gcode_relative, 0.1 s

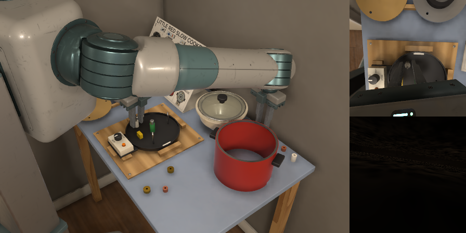R 722 -340 64, 0 0 -100, -33 -95 0, 31. L 459 93 46, 2 14 -99, 99 -16 0, 29. Base. Camera -306 -674 961, 62 46 -64, 58 -81 -2

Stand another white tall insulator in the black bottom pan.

T1 G91 G1 X0.2 Y0.0 Z-5.4
T2 G91 G1 X-0.1 Y0.1 Z7.1
